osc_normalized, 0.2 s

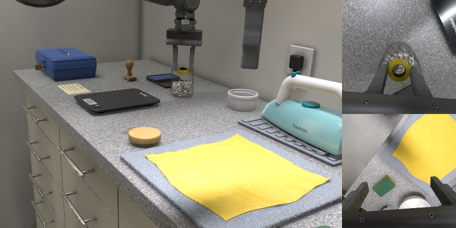R 599 62 266, 0 0 -100, 0 100 0, 110. L 373 745 94, 0 0 -100, -99 -11 0, 39. Camera 610 -489 352, -20 93 -32, 97 23 3

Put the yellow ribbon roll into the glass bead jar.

[0.002, 0.001, -0.001, 0.000, 0.000, 0.000, -1.00, -0.002, 0.000, -0.061, -0.004, 0.001, 0.000, 0.48]
